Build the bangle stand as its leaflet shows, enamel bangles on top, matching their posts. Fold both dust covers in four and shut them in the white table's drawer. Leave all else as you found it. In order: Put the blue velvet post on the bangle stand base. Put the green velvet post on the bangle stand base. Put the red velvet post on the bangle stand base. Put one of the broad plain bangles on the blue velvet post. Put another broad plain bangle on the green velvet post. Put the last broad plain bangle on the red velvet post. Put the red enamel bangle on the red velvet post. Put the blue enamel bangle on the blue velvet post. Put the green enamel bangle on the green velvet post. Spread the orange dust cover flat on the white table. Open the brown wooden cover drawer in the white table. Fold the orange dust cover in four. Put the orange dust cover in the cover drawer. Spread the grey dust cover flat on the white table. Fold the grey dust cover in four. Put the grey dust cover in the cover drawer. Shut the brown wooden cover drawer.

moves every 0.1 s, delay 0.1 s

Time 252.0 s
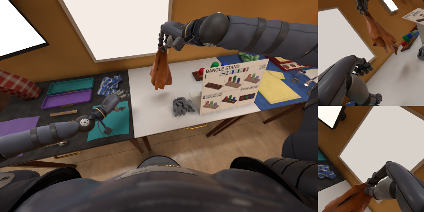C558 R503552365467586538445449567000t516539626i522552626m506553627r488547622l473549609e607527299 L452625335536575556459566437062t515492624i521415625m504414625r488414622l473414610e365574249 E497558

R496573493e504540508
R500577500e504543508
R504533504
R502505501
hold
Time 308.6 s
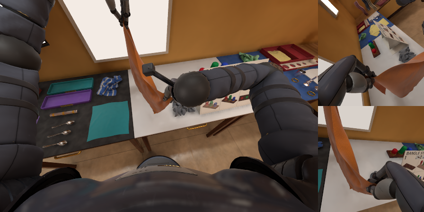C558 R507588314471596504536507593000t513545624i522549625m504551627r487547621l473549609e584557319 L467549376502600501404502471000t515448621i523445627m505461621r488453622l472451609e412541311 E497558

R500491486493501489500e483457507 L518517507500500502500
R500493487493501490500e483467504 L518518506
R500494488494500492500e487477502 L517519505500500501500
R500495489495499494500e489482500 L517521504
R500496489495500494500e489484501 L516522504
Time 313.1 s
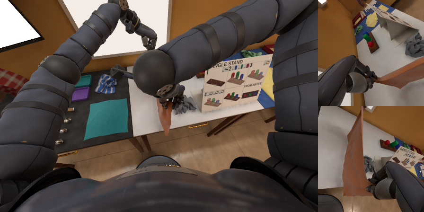C558 R506583303504598483537514592000t513545624i522550626m504551627r487547621l473549609e568518316 L488583389498600508404501471000t515448621i523445627m505461621r488453622l472451609e425556316 E497558

hold
hold
hold
hold
hold
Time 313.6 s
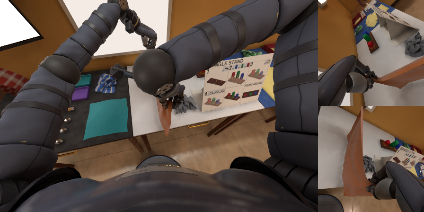C558 R506583303504599483537514592000t513545624i522550626m504551627r487547621l473549609e568518316 L488583389499600509404501472000t515448621i523445627m505461621r488453622l472451609e425556316 E497558

hold
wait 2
R498505500e498499501 L498505501
R496510501e494497500 L496511502
R492515501500500501500e491496500 L493515501500499500500
R489517500e487500502 L489518500
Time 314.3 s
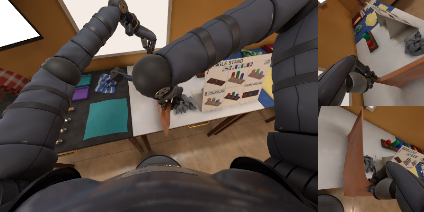C558 R504588304503599483537515592000t513545624i522550626m504551627r487547621l473549609e565517316 L486588389498600508404501471000t515448621i523445627m505461621r488453622l472451609e424558315 E497558

R487517499499499501500e485506504 L486518499
R485516498499498502500 L485517498
R484515497 L484515497
R484514496500499502500 L484514497
R483514496500498502500 L482513497
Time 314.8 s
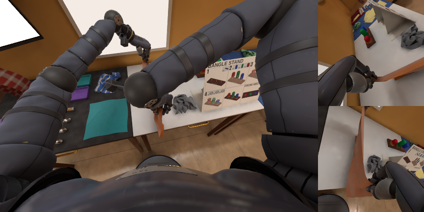C558 R495597303501598482534516592000t513545624i522550626m504551627r487547621l473549609e556521319 L478597388498600509404501471000t515448621i523445627m505461621r488453622l472451609e417564312 E497558

R483513496 L482513496
R483513496500499502500 L482513496
R483514496500499502500 L483513496
R483514496500498502500 L484514497500500501500
R484515496499498502500e488517504 L484515497
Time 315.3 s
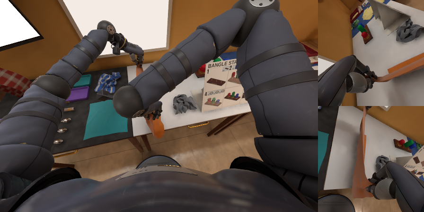C558 R485605301498598482531518593000t513545624i522550625m504551627r487547621l473549609e546527320 L467605386498600509404501471000t515448621i523445627m505461621r488453622l472451609e410569309 E497558

R484515496499499503500e489527505 L484515496500500502500
R485515496500499503500e490532505 L484515497
R485514496500498503500e492532504 L484515497499500501500
R484515496500498503500e491532502 L484515497499500501500
R484515496500499503500e491531501 L484515497500500502500
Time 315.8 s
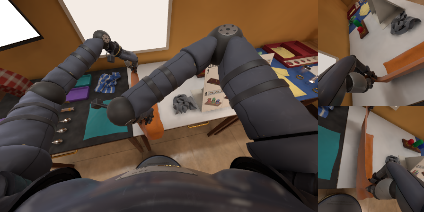C558 R477613299494598481528520594000t513545624i522550625m504551627r487547621l473549609e540543322 L459613384496600508404498471000t515448621i523445627m505461621r488453622l472451609e405573305 E497558

R485515496500498503500e492531500 L484515496500500502500
R486514497500498502500e494531498 L486513497e492504495
R488512497499499502500e494529497 L488512497500500501500
R491509498500499502500e496521497 L490508499
R494507497e498517498 L494507498500500501500
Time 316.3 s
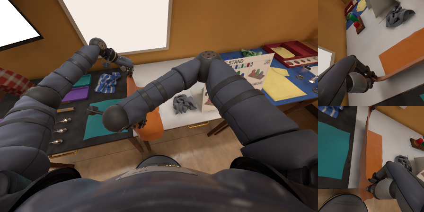C558 R469620297491598480525521594000t513545623i522550625m504551627r487547621l473549609e537559321 L451620382494600508405496470000t515448621i523445627m505461621r488453622l472451609e401575302 E497558

L497502499
hold
hold
hold
hold
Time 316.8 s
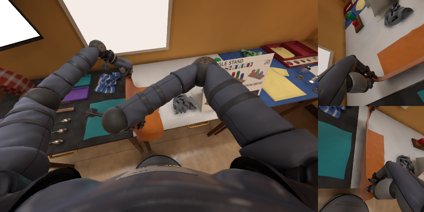C558 R468621297490598481525521595000t513546623i522550625m504551627r487547621l473549609e536561321 L450621382493599508405496470000t515448621i523445627m505461621r488453622l472451609e400575302 E497558

hold
R504502500499501501500e507506501 L506501501500500501500
R509503501e512512501 L511502503500500503500
R514504503500502501500e515516500 L516504504500500504500
R517506503500503501500 L520506504500500505500
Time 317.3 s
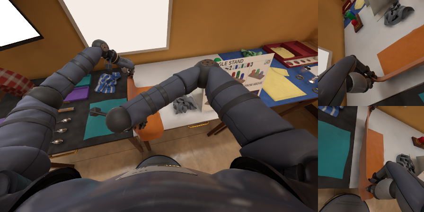C558 R472622298489597480526522594000t513545623i522550625m504551627r487547621l473549609e541565321 L454622383490599507405493470000t515448621i523445627m505461621r488453622l472451609e404575304 E497558

R517508502499503500500e517501503 L521507504501499505500
R517508502499503500500e516498503 L520508503501499505500
R517508503499504501500e519502502 L519508503501500505500
R517510502499504501500e519505501 L520509504501500505500
R517511502499504502500 L520510504501500505500
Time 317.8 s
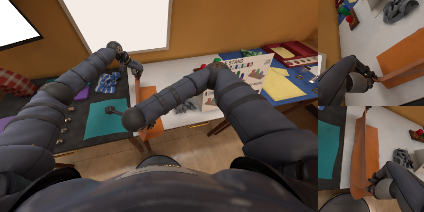C558 R481627299486597479533524591000t513545624i522550625m504551627r487547621l473549609e551567322 L465626385480598508406484469000t515448621i523445627m505461621r488453622l472451609e413575308 E497558

R516511502499504502500 L519511503501501504500
R515511503498504502500 L518511503501501503500
R515512502498504502500 L517513503501500504500
R515514502499504502500 L516514503501500504500
R514514502499504503500 L517513502501501503500
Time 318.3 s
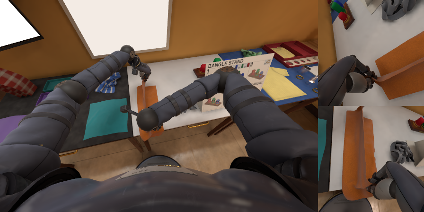C558 R490634301480596478539528588000t513546623i522550626m504551627r487547621l473549609e562571321 L475633387473596509407477470000t515448621i523445627m505461621r488453622l472451609e423576311 E497558

R514514502499504503500 L516514502501501504500
R514515502499504502500 L515515503501501504500
R513516502498505502500e521513493 L514516503500501504500
R512517502498505503500 L513516502500500504500
R511516501498504502500 L511515502500500503500
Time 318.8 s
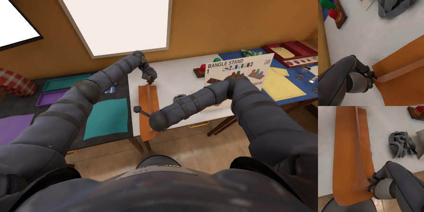C558 R497643302473593477545533583000t513546623i522550626m504551628r487547621l473549609e573577317 L483643388466594510409470471000t515448621i523445627m505461621r488453622l472451609e435578313 E497558

R509514501499503502500 L509514502500500503500
R506511501499503502500 L507511501500500502500
R504508500 L505508500500500501500
L502504500500500501500
hold
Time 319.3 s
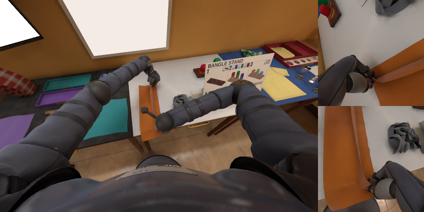C558 R500648302470593477547535581000t513546623i522550626m504551628r487547621l473549609e577580315 L486647388464593509410467471000t515448621i523445627m505461621r488453622l472451609e443579313 E497558

hold
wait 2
R501500500500500501500t508538476 L501500500500500501500t506470480m501503498
R501500500501500503500t506528484i497483491m501491493r500504501l499504501 L501500500499500502500t504480487i496522490m500498500r499496500l499496501
R502500500501500504500t503503497i499501499m500506499r500512501l498513501 L502500500499500504500t502503499i498503498m499485504r499485501l499487501
R502499501501500505500t502483501i500514500m500510497r500520502l499520501 L503499500499499505500t500523503i499494498m499475505r500483500l500482500e512492502
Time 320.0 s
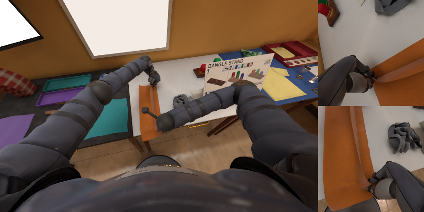C558 R500647303467592478545536581000t513546623i522551625m504553627r487551622l472553610e580580314 L487647388461592508411464471000t515448620i523444627m505459620r487448622l471446610e446578313 E497558

R502499501501500505500t502479501i499518501m500512497r500515500l501515500 L503499500499499504500t500527504i499487499m498474506r501488500
R502500501501500504500t503478501i498517499m500513498 L502499500499499503500t499532505i497487498m499476506r501491499
R501500500501500503500t501491501i499508500m500508501r500503499l501503499 L501500499499500503500t499515502i498492499m501488502l501496500
R500500500501500503500t500498500i500501499m500503501 L501500500500500502500t500503500i499499499m501496500
Rt500502501 Lt500497500i500502500m500499500l500498500
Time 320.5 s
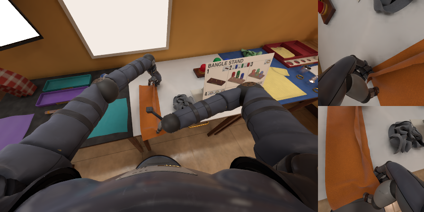C558 R500647303461589479542538582030t515524624i521569625m504568625r487567622l472569609e585581312 L487647388455589506414458471031t515478624i520431625m504432625r488432622l473431610e451575314 E497558

Ri500498500 Li501502501m500501500
Rt500501500 Lt500498500
hold
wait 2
R501499500 L501499500
R504497500501499499500 L504497501
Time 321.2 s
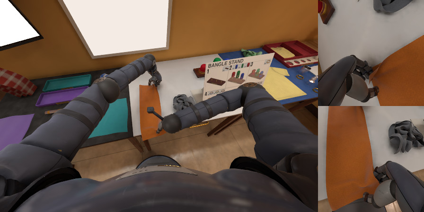C558 R500647303460589479542538582026t515526624i521567625m504568625r487567622l472570609e585580312 L487647388455589506414458471026t515474624i521433626m504433625r488432622l472430609e452575314 E497558

R509495500503498498500e504492501 L509495503501499498500
R514492500504497498500e507489500 L513492504502499496500
R516489500505496497500 L515489503503499495500
R516487501507494496500 L512487502503497494500
R514485502508492496500 L507485501503496492500
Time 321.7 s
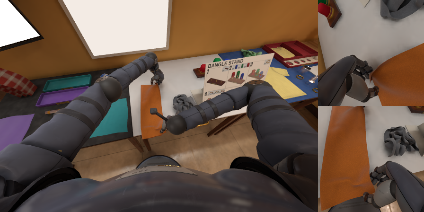C558 R507643303465592484539530587026t515526624i521567625m504568625r487568622l472570609e589575312 L494643390460591508412465468026t515474624i522433626m504433625r488432622l472430609e452574314 E497558

R513484503507492496500 L504484499503496491500e470498502
R512483504507492497500 L503483496503495491500
R512482505507492497500 L503482495503495490500
R511482504507492496500e508481501 L504482494503496490500
R508483505507492497500e505480501 L503482493503496491500
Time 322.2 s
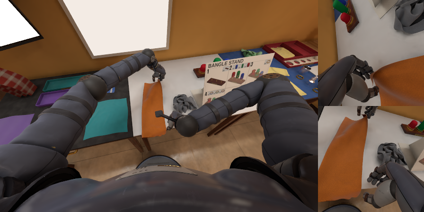C558 R515634306473596492526515595026t515526624i521567625m504568625r487568622l472570609e595566312 L497634389476596511411483458026t515474624i521433626m504433625r488432622l472430609e435574314 E497558

R505488505504495498500e505487499 L502483492502496492500
R502495502501498499500 L501489495501497495500
hold
hold
L500500500
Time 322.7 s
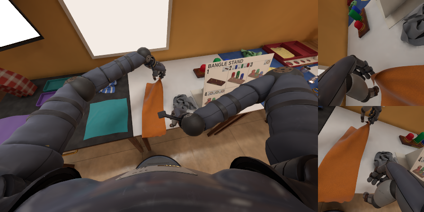C558 R517630307476597496520509598026t515526624i521567625m504568625r487568622l472570609e597563312 L498628386484598513412492453026t515474624i521433626m504433625r488432622l472430609e429574313 E497558

hold
L499500500
L499504501500501501500
L500508502499502502500
L499512503499503503500
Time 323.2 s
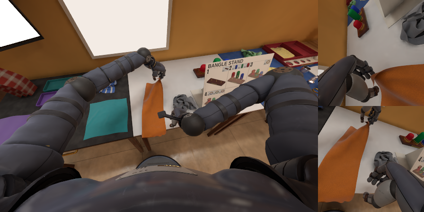C558 R517630307476597496520509598026t515526624i521567625m504568625r487568622l472570609e597563312 L498630387483598513411491455026t515474624i521433626m504433625r488432622l472430610e431574314 E497558

L498515503499504504500
R500500500 L498517503498504504500
L498517504498504504500
L498516504499504504500
L498516504499504504500
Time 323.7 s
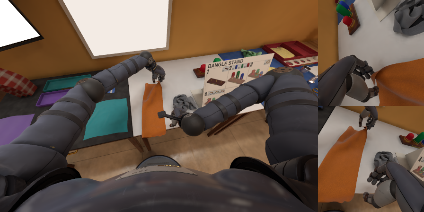C558 R517630307476597496520509598026t515526624i521567625m504568625r487568622l472570609e597563312 L496639389477597511409483462026t515474624i521433626m504433625r488432622l472430609e439576314 E497558

L498516503499504504500
L498514503499503503500
L498510503499502503500
L499506502500502502500
L500503501
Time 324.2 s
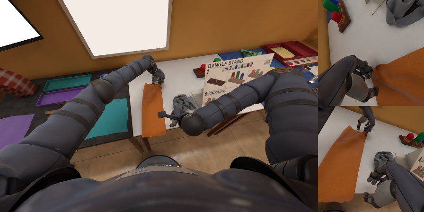C558 R517630307476597496520509598026t515526624i521567625m504568625r487568622l472570609e596563312 L495646390472595511408477468026t515474624i521433626m504433625r488432622l472430609e447577313 E497558

hold
hold
Li500492500
Li499485501
Li499485500
Li500485499
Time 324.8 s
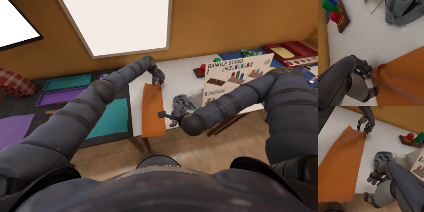C558 R517630307476597496520509598026t515526624i521567625m504568625r487568622l472570609e597563312 L495646390472595511408477468031t515474624i521422626m504433625r488432622l472430610e447577313 E497558

Li500490499
hold
hold
Li500499500
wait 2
L503500499501500499500
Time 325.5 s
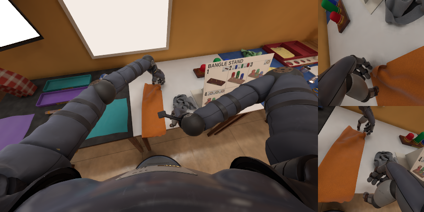C558 R517630307476597496520509598026t515526624i521567625m504568625r487568622l472570609e597563312 L495646391472595511408477468038t515474624i521410626m504433625r488432622l472430609e447577313 E497558

L507501498503500498500
L512502498506501497500
L515502498507501497500
L515502498507501496500
L516501498507502496500
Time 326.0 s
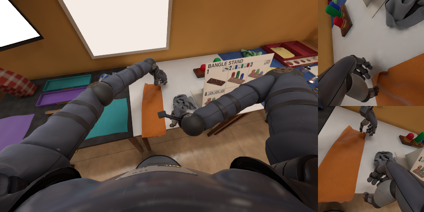C558 R517630307476597496520509598026t515526624i521567625m504568625r487568622l472570609e597563312 L501647390476595520407484467038t515474624i521410626m504433625r488432622l472430609e444581312 E497558

L516500499506502496500
L515500500506502496500e500503500
L515500501507502495500e498503499
L514499500507502495500
L511495497505500495500
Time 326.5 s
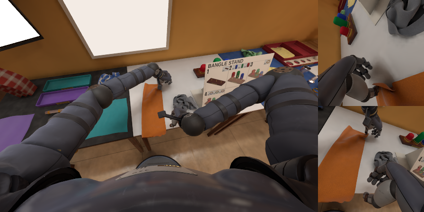C558 R517630307476597496520509598026t515526624i521567625m504568625r487568622l472570609e597563312 L510647390485593533405496469038t515474624i521410626m504433625r488432622l472430609e443583311 E497558

L509490496502498495500
L505487495501498497500
L503485493501499498500
L501485493500499498500
L501485493500498498500
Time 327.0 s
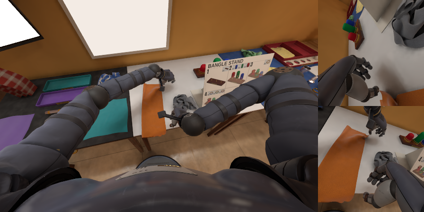C558 R517630307476597496520509598026t515526624i521567625m504568625r487568622l472570609e597563312 L514640388490593536406503467038t515474624i521410626m504433625r488432622l472430609e437582311 E497558

L500487494
L500489494500499499500
L500491495
L500494497500500499500
hold
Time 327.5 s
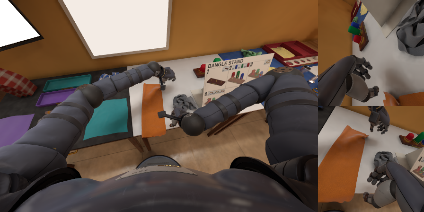C558 R517630307476597496520509598026t515526624i521567625m504568625r487568622l472570609e597563312 L514634385492593536406505465038t515474624i521410626m504433625r488432622l472430609e433581311 E497558

hold
hold
B496500500
B484500500
L500498498 B469500500
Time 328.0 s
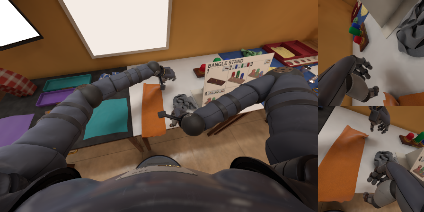C558 R517630307476597495520510597026t515526624i521567625m504568625r487568622l472570609e597563310 L514635384492593536406506465038t515474624i521410626m504433625r488432622l472430610e433581309 E497558

B457500500
L500495494 B451500500
B450500500
B455500500
R500501503500500500500 B467500500
